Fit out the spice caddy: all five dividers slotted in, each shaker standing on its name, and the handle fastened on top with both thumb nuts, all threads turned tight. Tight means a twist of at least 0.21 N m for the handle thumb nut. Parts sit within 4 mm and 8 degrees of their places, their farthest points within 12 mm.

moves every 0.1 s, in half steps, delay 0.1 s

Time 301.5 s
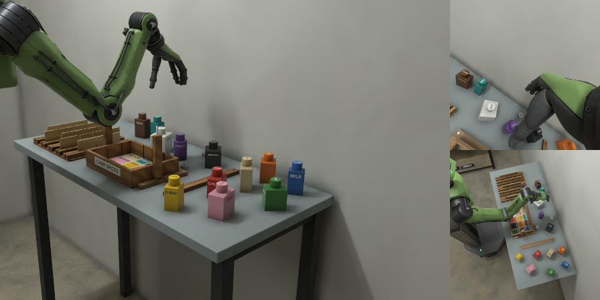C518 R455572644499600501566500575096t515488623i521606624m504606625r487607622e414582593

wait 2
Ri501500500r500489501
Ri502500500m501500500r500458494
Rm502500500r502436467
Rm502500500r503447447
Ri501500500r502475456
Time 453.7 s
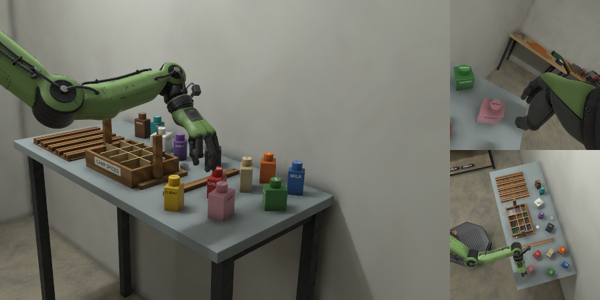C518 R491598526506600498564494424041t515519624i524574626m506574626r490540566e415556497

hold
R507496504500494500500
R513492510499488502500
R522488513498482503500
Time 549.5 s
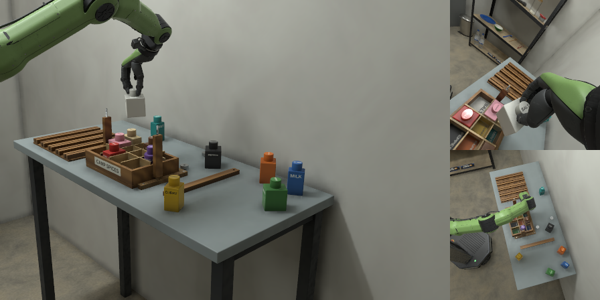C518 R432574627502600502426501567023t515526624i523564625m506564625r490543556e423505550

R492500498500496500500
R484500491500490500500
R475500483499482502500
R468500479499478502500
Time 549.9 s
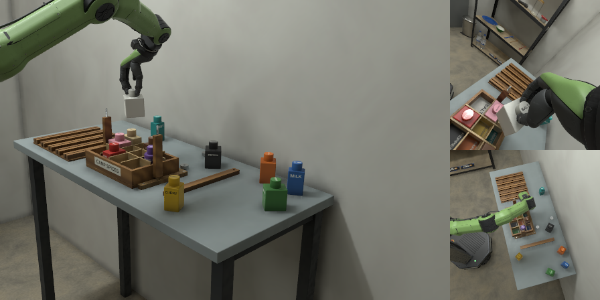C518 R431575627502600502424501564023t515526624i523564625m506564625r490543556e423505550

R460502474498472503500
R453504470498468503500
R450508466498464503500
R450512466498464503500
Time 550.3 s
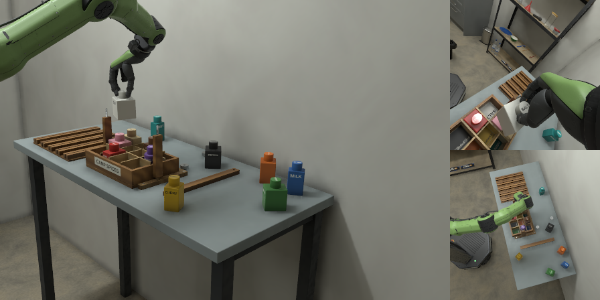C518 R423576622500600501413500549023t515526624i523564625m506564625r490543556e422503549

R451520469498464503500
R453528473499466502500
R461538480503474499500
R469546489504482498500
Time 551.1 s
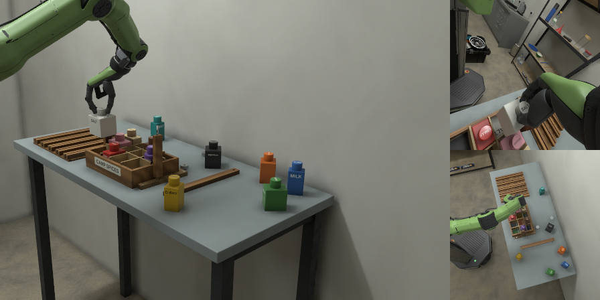C518 R409589614500600502401500517023t515526624i523564625m506564625r490543556e421504553

hold
hold
hold
R500498500
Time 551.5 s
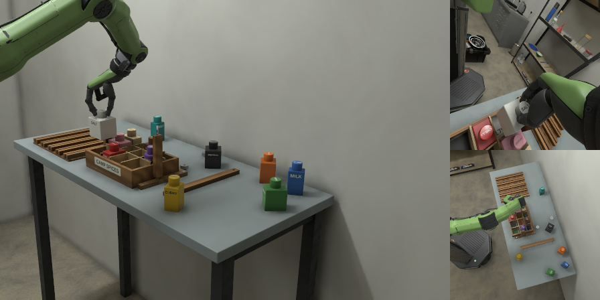C518 R409590614500600502401500517023t515526624i523564625m506564625r490543556e421504553

R501498498497502501500
Rt500511497m500492496
hold
hold
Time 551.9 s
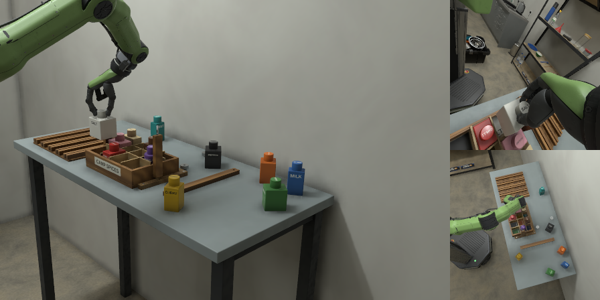C518 R409589614500600501402500518023t515526624i523564625m506564625r490543556e421504553

hold
hold
hold
hold
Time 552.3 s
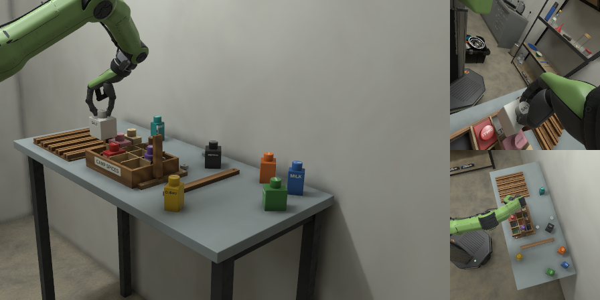C518 R409589614500600501402500518023t515525624i523563625m506564625r490543556e421504553

hold
hold
R497498501497502498500
R495498501495502497500
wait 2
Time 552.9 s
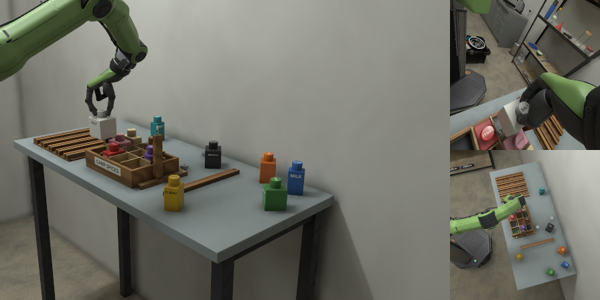C518 R408589614501600498402501519023t515525624i523563625m506564625r490543556e420504554

hold
hold
hold
hold
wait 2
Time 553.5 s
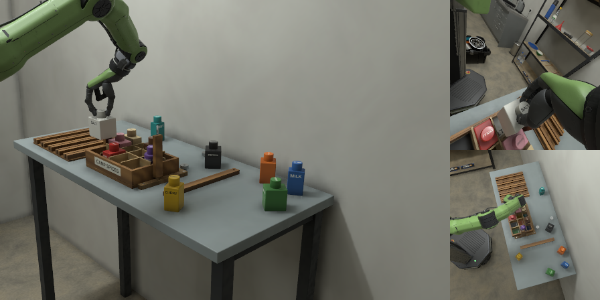C518 R408589614501600498402501519023t515525624i523563625m506564625r490543556e420504554

R500508500e500508500
R500522500e500524500
R500538500e500540500
R500550500t501513498m499494498e500548500
R500556500e501550503
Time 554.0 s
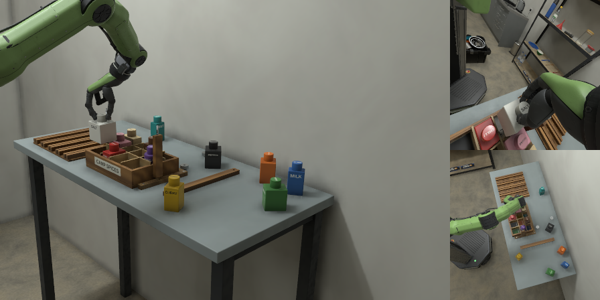C518 R408594614501600498402501519023t515525624i523563625m506564625r490543556e420508554

R498552499e502548501
R498544499e500544500
R500542500e500542500
R500540500e500542500
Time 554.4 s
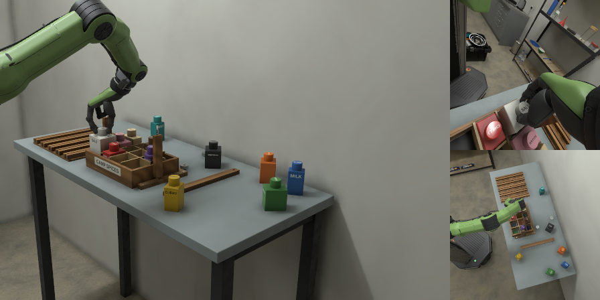C518 R408605614501600498402501519023t515526625i523563625m506564625r490543556e420518554

R499538502e498542499
R499526502e498536496
R498512499
R498500499
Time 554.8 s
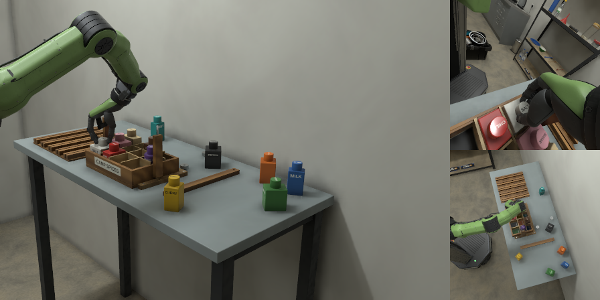C518 R409613614501600498402501519023t515526625i523563625m506564625r490543556e420527554

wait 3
Rt501509498i500496499m500495498
Rt500503499i500499499m500498499
R500498500t500499500i500501500m500501500
R500496500t500498500i500502500m500502500
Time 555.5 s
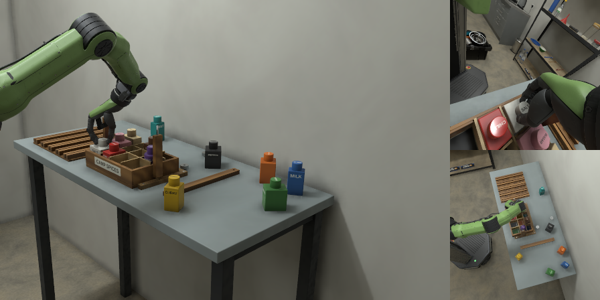C518 R408613614501600498402501518024t515525625i524564625m506564625r490543556e420527554

R500490500t500497500i500503500m500503500
R500484500499500502500t500496500i500504500m500504500
R500476500t500495500i500508500m500507500r500498504
R500468500t500497499r500499505
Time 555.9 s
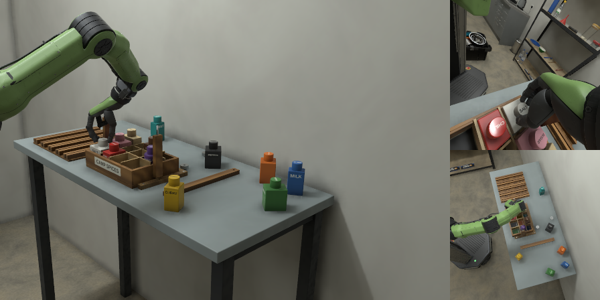C518 R408610614501600498402501519032t515521625i524567625m506568625r490543556e420526554

R500464500t500499499r500499505
R498464499i500501500m501501500r500499506
R498472499t500501500
R500482500r500499504
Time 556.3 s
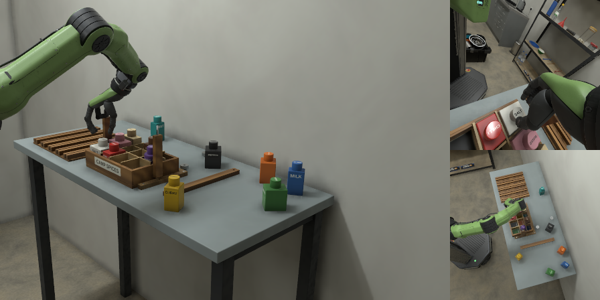C518 R408603614500600498402500518038t515520624i524573625m506573625r490541563e419524552

R500492500
hold
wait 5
R501500498
hold
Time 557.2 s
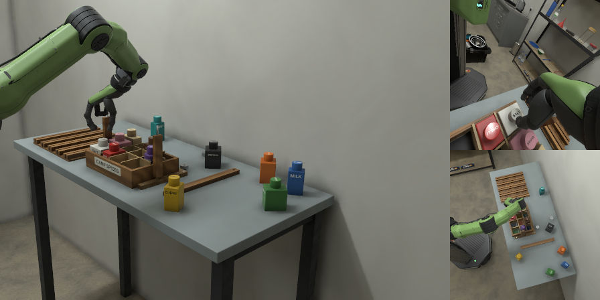C518 R408602614500600498402500518038t515520624i524573625m507573625r490540566e419523551

R500500500500500500500
hold
R500498500
R501486498
R505468499497500501500i500501500m500501500
R521452496494502503500
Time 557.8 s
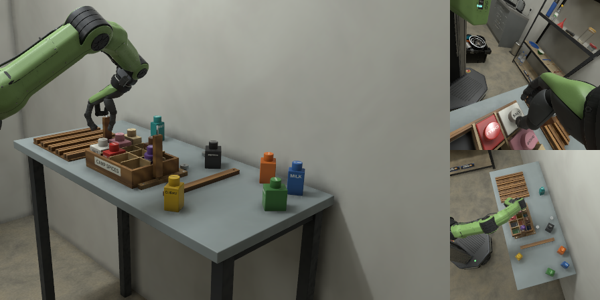C518 R409601614500600498402500518038t515520624i524573625m507573625r490540566e419523551

R542446492493506505500t500499500
R561454487489508507500i500501500m500501500
R568468482486508508500
R560482484487506506500
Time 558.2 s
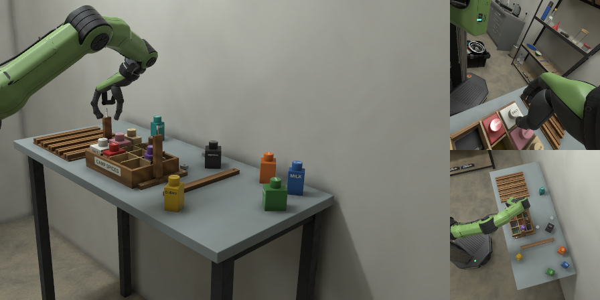C518 R416591612496600493402498522039t515520624i524574625m507574625r490540566e419523550

R542490487491506504500
R520494493
R505498499
R499500502498500499500
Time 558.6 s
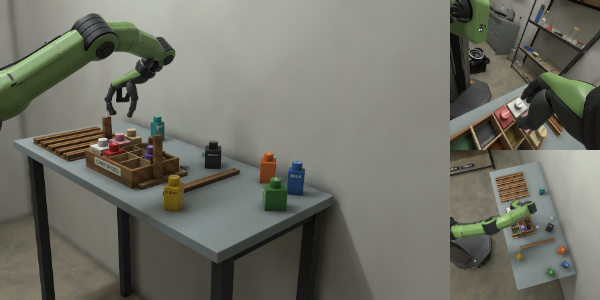C518 R425588609492599486403496526040t515520624i524574625m507574625r490540566e422527551

hold
hold
B500500499
B500500491
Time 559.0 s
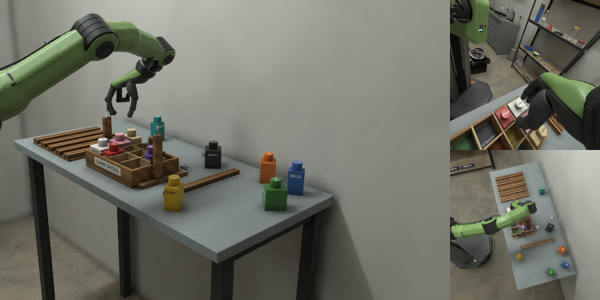C518 R425588609492599485403496526040t515520624i524574625m507574625r490540566e422527552

B500500476
R503498499 B500500458
B500500444
B500500434
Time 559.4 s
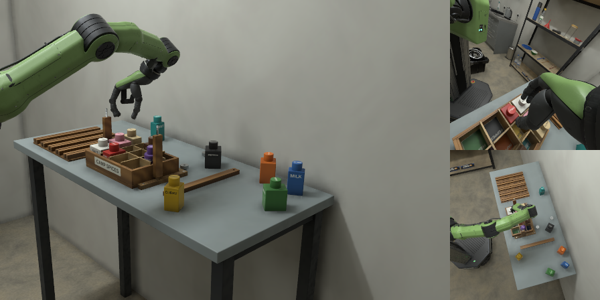C518 R431588603492599486405496531040t515520624i524574625m507575625r490540566e424527545

R499500497 B500500428
B500500428
B500500432
R500500500 B500500441
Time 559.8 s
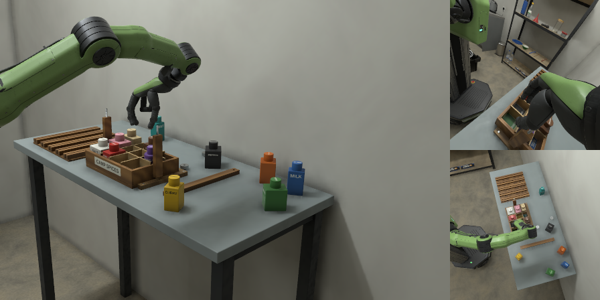C518 R448588577489599488413496550040t515520624i524574625m507574625r490540566e429527523

B500500453
B500500470
R498500503 B500500487
R497500505
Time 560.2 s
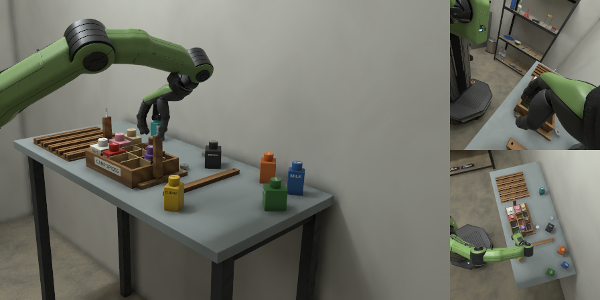C518 R456588557487599490421496561040t515520624i524574625m507574625r490540566e430528506

hold
hold
hold
hold
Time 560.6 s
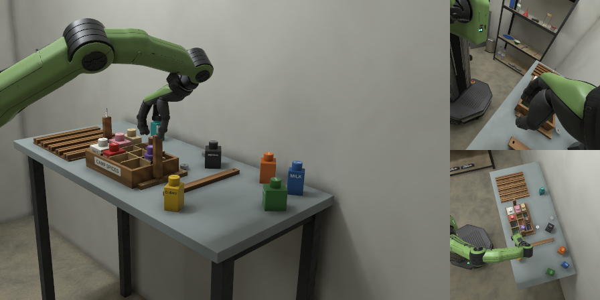C518 R456588557487599490421496562040t515520624i524574625m507574625r490540566e430527506

R508502493499502502500
R521506484496504502500
R535512472495504504500
R545518462493506505500
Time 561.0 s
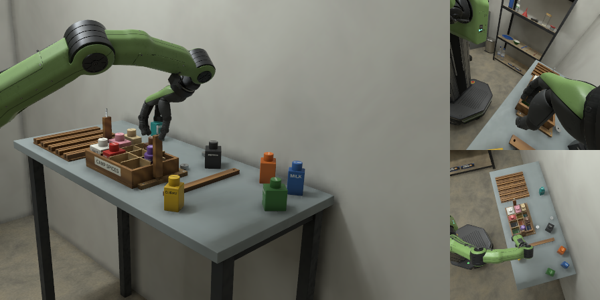C518 R458588556486598489422496563040t515520624i524574625m507575625r490540566e431529506

R555526453491508504500
R554536451491510504500
R543546458492508502500
R528552472493506500500
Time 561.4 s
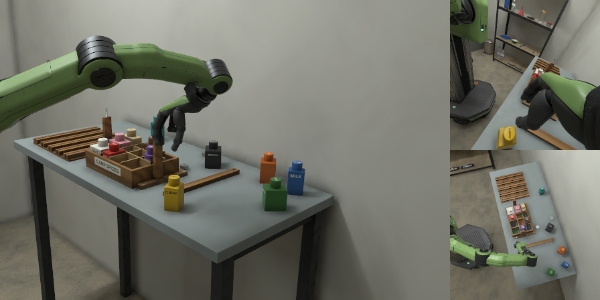C518 R468594546482597485426497567040t515520624i524574625m507574625r490540566e436537507

R514546487
R504536498
R499520502
hold
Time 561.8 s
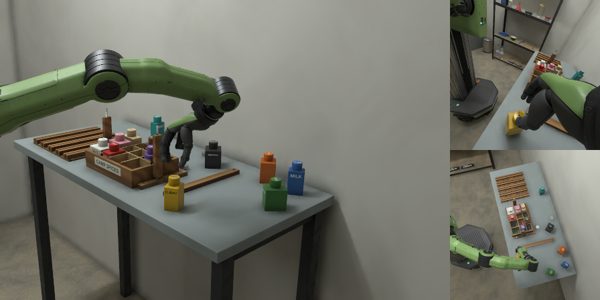C518 R472603542481597482428499569040t515520624i524574625m507574625r490540566e438543508

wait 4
R500498500
hold
hold
hold
R500514500
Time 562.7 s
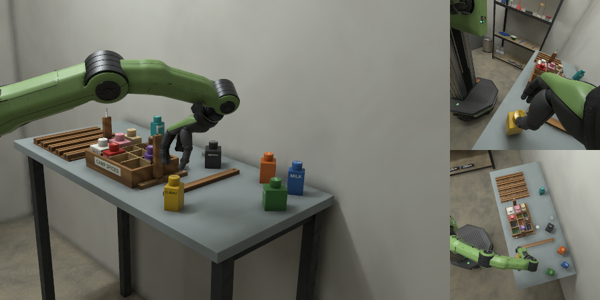C518 R472604542481597482428499569040t515520624i524574625m507574625r490540566e438544508

R499530502501500498500
R500540500
R500538500499500497500
R500532500
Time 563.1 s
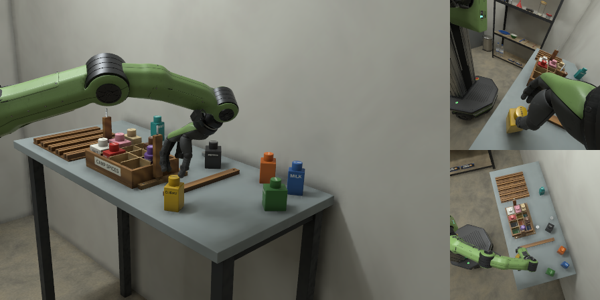C518 R472610542482597482427499569040t515520624i524574625m507574625r490540566e439545508

R499524502
R499514502
hold
R500500500
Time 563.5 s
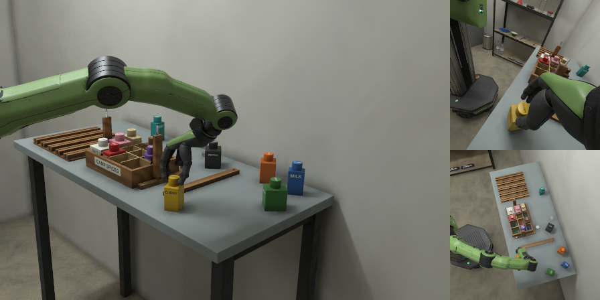C518 R472614543483597482428500569040t515520624i524574625m507575625r490540566e439547508

Rt500504500i500496500m500496500
Rt500505500i500495500m500495500
Ri500495500
Rt500504500i500495500m500495500
Rt500504500i500495500m500495500
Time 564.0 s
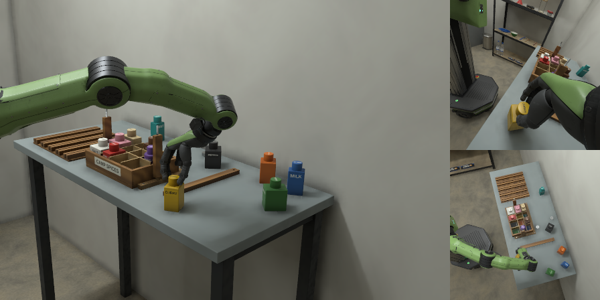C518 R472614543483597482428500569032t515524624i524570625m507570625r490540566e439547508

Rt500504500i500495500m500495500
Rt500501500i500495500m500495500
Ri500499500m500499500
Rt501505499i500498499m500498499
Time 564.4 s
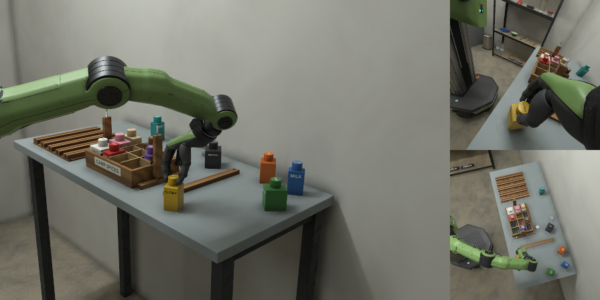C518 R472614543483597482428500569025t515525625i524565626m507565626r490540566e439547508

Rt501511498i499497499m499497499r500500497
Rt501514497i499495499m499495498
Rt501512497i499495499r500500497
Rt501512497i499493498m500493497r500500497
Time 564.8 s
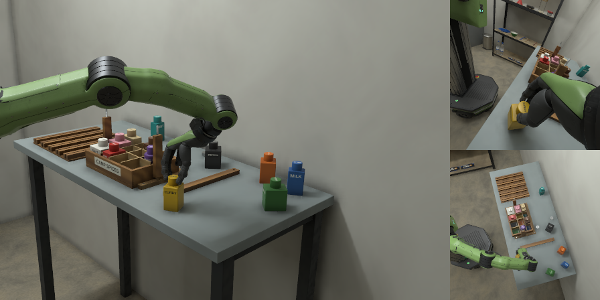C518 R472614543483597482428500569024t515527624i524565626m506566626r490540563e439547508

Rm500493498
Rr500500497
R500498500m500494498r500501497
R500484500
R501468503t500512497r500501497
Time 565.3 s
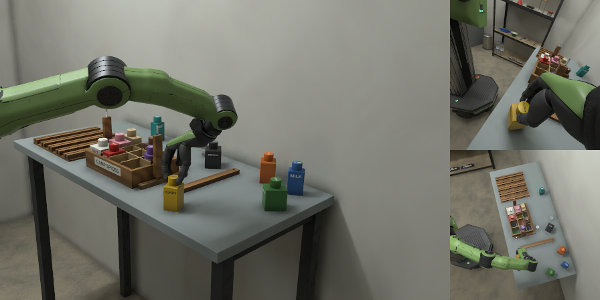C518 R472614542483597482428500569023t515527624i524564625m506565625r490541559e439547508

R501448510501502498500
R503434518500506496500
R505426540499514490500r500501499
R501426558499524486500
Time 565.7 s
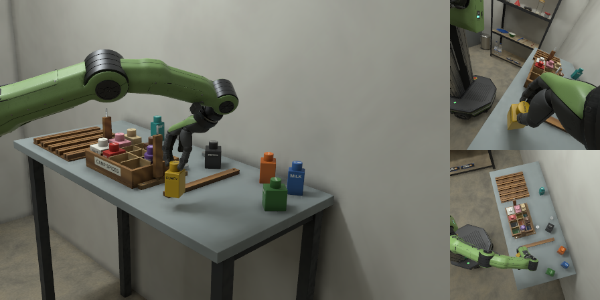C518 R473603545484597483430501571023t515527624i524564625m506565625r490542556e438543508

R494434566501532487500
R487442562502534489500
R482454550503532495500
R480464542503530499500
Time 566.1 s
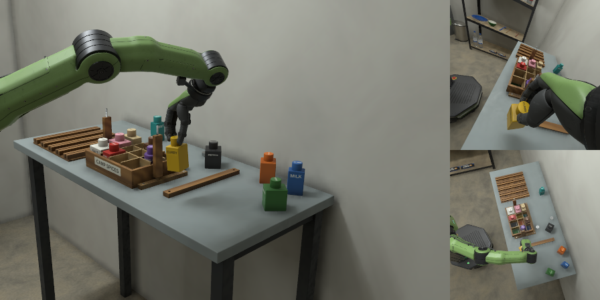C518 R471590558490598485447507584023t515527624i524564625m506565625r490543556e433533509

R481476528503524502500
R486484520502516501500
R492492509
hold
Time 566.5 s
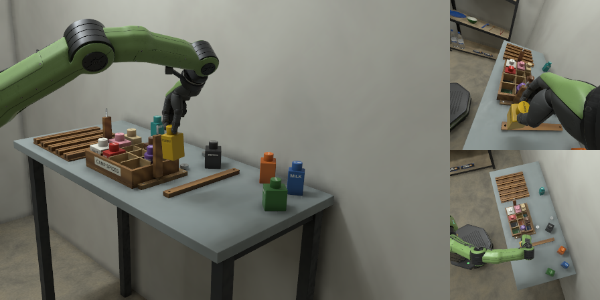C518 R468585564487598488460506592023t515527624i524564625m506565625r490543556e431528506

hold
hold
R500494500
R500482500e499484497
R500466500e501466498
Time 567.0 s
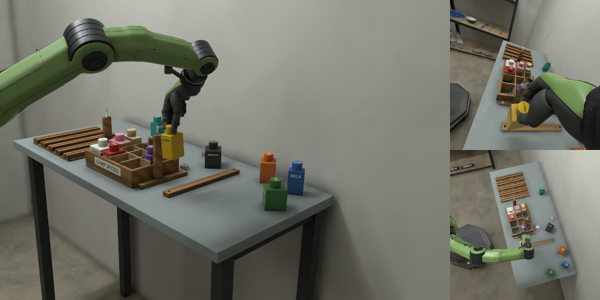C518 R468585564487598489460505592023t515527624i524564625m506565625r490543556e430527506

R498452499e499454497
R498444499e498452499
R499446502e498452499
R499452502e498452499
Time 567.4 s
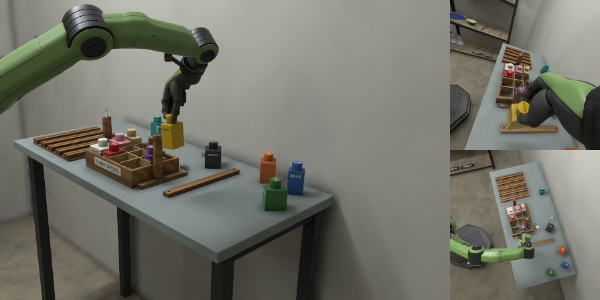C518 R468576564487598489460505592023t515527624i524564625m506565625r490543556e430519506

R499456502e501454498
R500454500e501454498
R500458500e501456498
R500470500e504464498
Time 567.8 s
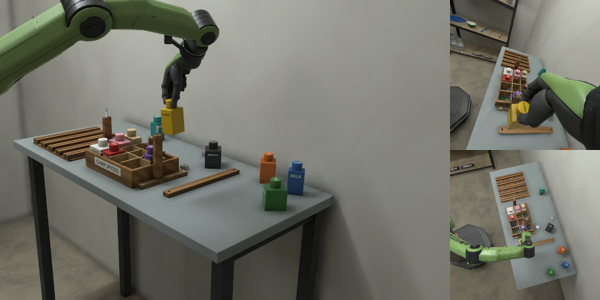C518 R468567564487599489460505592023t515527624i524564625m506565625r490543556e430509506

hold
hold
hold
hold
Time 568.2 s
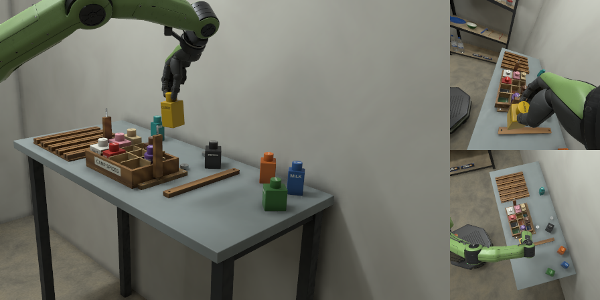C518 R468563564487598489460505592023t515527624i524564625m506565625r490543556e430505506

hold
B500500502
B500500512
B500500530
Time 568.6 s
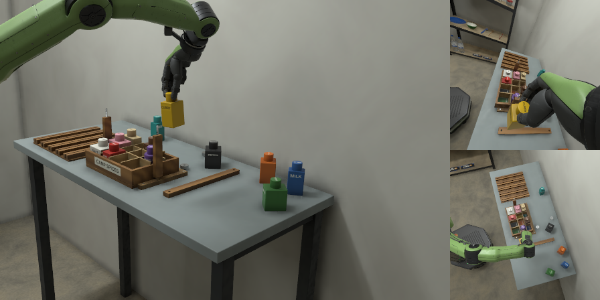C518 R468563564487599489460505591023t515527624i524564625m506565625r490543556e430505506

R498500503 B500500549
R496500507 B500500561
B500500566
R497498501 B500500565
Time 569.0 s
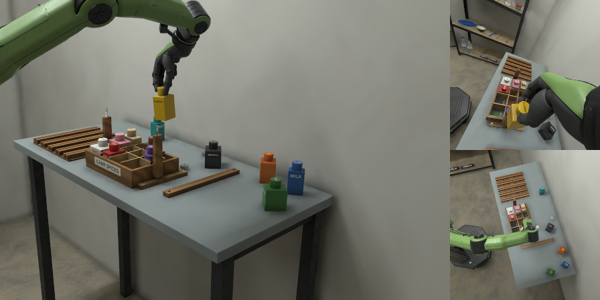C518 R458563586489598487448505585023t515527624i524564625m506565625r490543556e430505520

B500500557
B500500542
B500500524
R502498497
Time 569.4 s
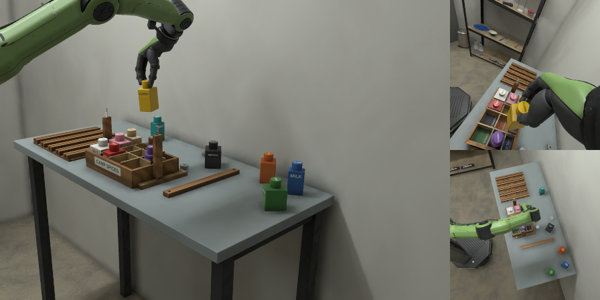C518 R445563607491598485435506576023t515527624i524564625m506565625r490543556e426505539

hold
R502498497
hold
hold
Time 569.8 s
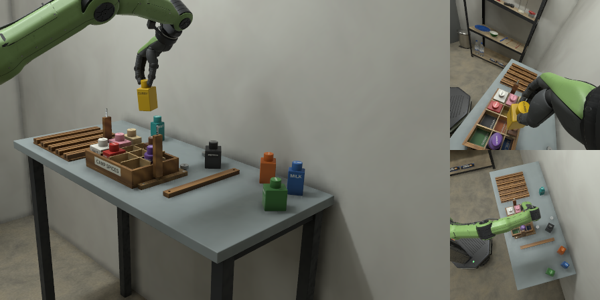C518 R445563607491598485435505576023t515527624i524564625m506565625r490543556e425505541

hold
R500494500
R500484500e500484500
R498472499e500472500
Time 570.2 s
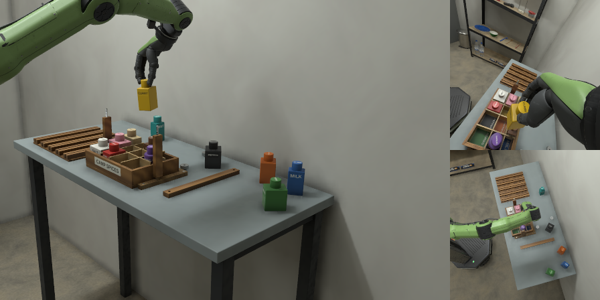C518 R445562607491599485435505576023t515527624i524564625m506565625r490543556e426505541

R497470501e500470500
R498484499e500482500
R500494500
hold
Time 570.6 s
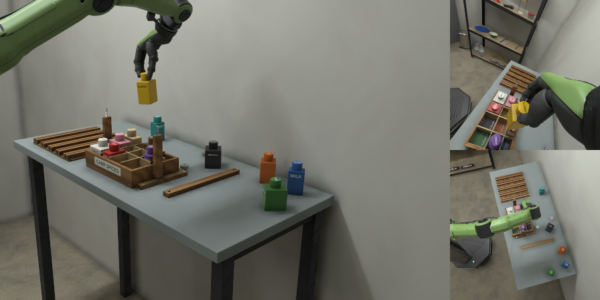C518 R444558607491598485435505576023t515527624i524564625m506565625r490543556e426500541

hold
hold
R494504503500504500500
R487510506501510503500
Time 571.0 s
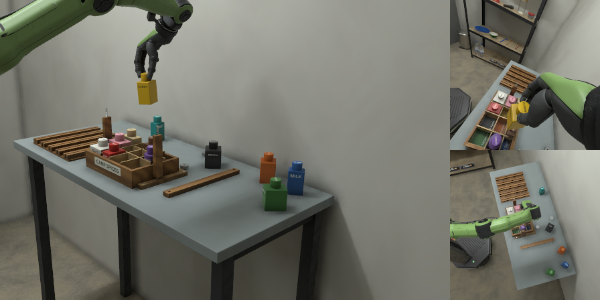C518 R445558607491598485435505576023t515527624i524564625m506565625r490543556e426500541

R480520511500516504500
R473528514500522507500
R466540519500528507500
R461550523502530508500
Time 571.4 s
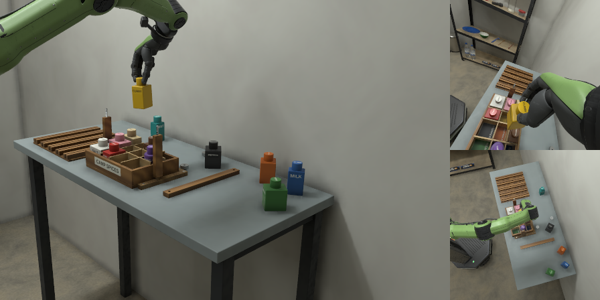C518 R440563609485598487445503584023t515527624i524564625m506565625r490543556e426499539

R461560523500530507500
R464568518501530505500
R472568512501522503500
R483562506502514501500
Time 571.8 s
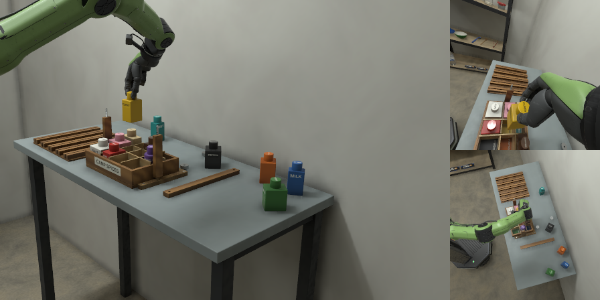C518 R432576614478597491464501593023t515527624i524564625m506565625r490543556e428501536

R492548502501508498500
R496536500501504498500
R498520499
hold
